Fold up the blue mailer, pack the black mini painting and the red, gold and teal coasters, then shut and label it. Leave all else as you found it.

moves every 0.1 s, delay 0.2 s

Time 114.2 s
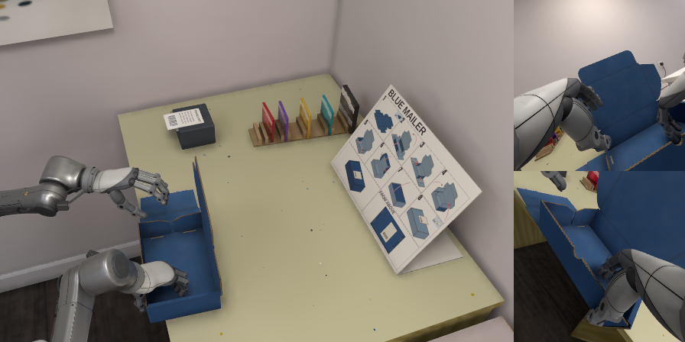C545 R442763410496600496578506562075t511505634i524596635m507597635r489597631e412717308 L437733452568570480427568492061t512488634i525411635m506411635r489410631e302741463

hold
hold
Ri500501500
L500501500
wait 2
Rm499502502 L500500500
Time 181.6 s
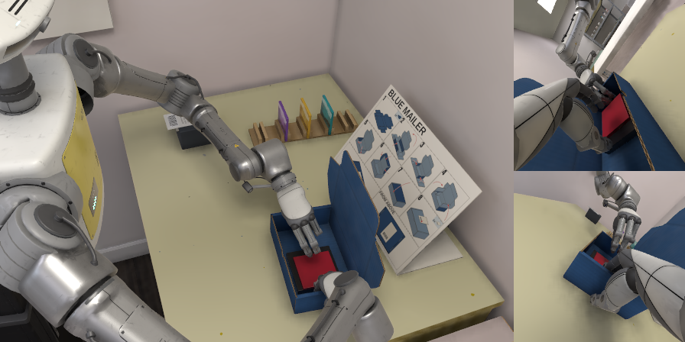C545 R540763405494597523477476594017t516534634i525567636m506567635r489567631e494687314 L530745439541588477478534591057t512490634i526417635m507416635r489456571e443706538

L484483532503485502500t502490500i500505500m500505500
L487488535503482502500t502488500i500505500m500505500
L488490537504480502500t501492500i500501500m500501500
L489490537504480502500t500495499i499504499m500504499
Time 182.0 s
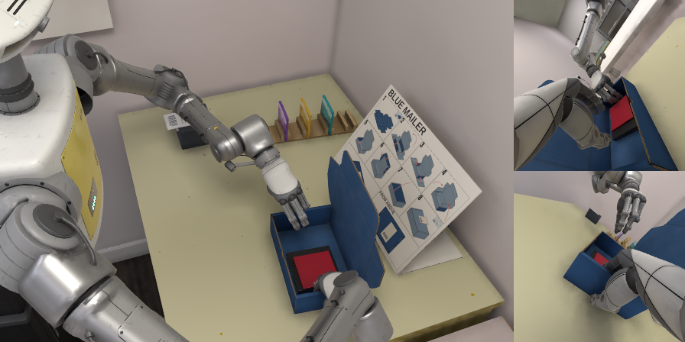C545 R540763405494597523477476594017t516534634i525567636m506567635r489567631e494687314 L523735451542590487461530587041t513481634i526424635m507424635r489456571e431709542

L489490537504480503500t500499500i500501500m500501500
L491491538504480503500t501497500i500501500e482508499
L494492540504480503500t500494499i500501500m500501500
L498494544504479503500t501486497i499506499m500506498r500500497
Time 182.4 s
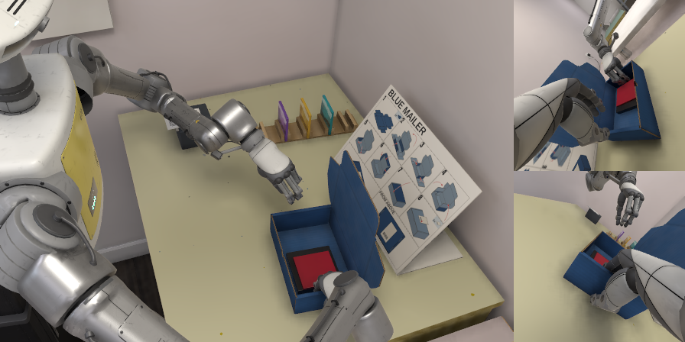C545 R540763405494597523477476594017t516534634i525567636m506567635r489567631e494687314 L519731467540592503438525574031t514475634i526427635m507427635r489456571e421712543

L503495549504479504500t500499500i500499500m500501500r500500501
L507497552503480504500i500498501m500498501r500500501
L510498554503480504500
L510498554503480504500i500499500m500498500
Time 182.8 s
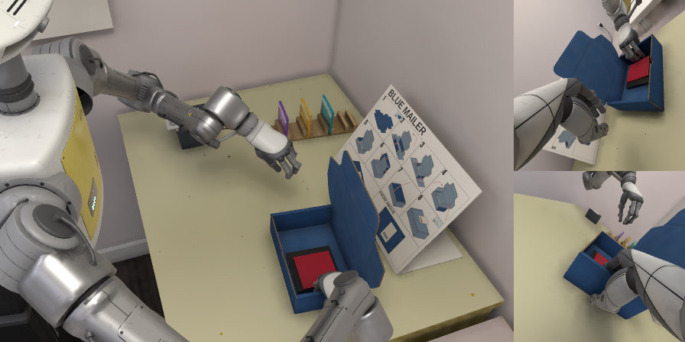C545 R540763405494597523477476594017t516534634i525567636m506567635r489567631e494687314 L519729487532593518418518554021t516467633i525429635m507430635r489457570e417711545

L511498555503479504500
L511498554502480504500
L511498553502481504500
L512499552502482504500
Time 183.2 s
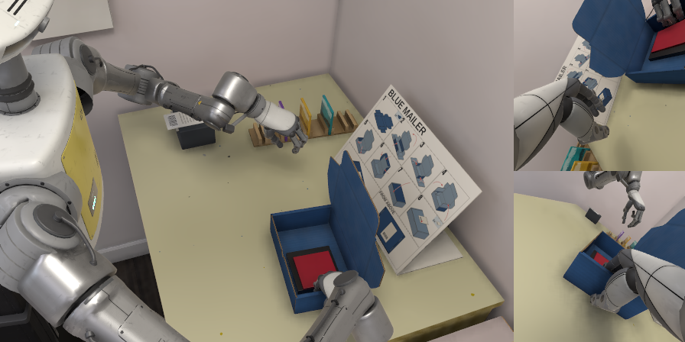C545 R540763405494597523477476594017t516534634i525567636m506567635r489567631e494687314 L522728507522594527406512532028t515471634i525427635m507427635r489456571e417709547

L514501549502485503500
L515502546502487503500
L516503544501489502500
L516504543501490502500
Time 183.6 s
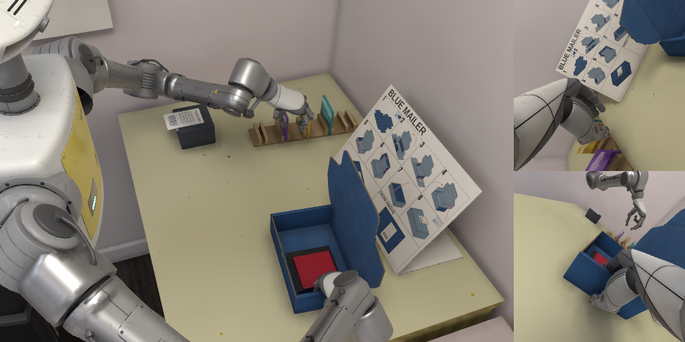C545 R540763405494597523477476594017t516534634i525567636m506567635r489567631e494687314 L528729531508594533400506507028t515471634i525427635m507427635r489456571e421705549

L517503542501490502500
L517503542501490502500
L517503541500491501500
Rt500501500 L515503538500492501500
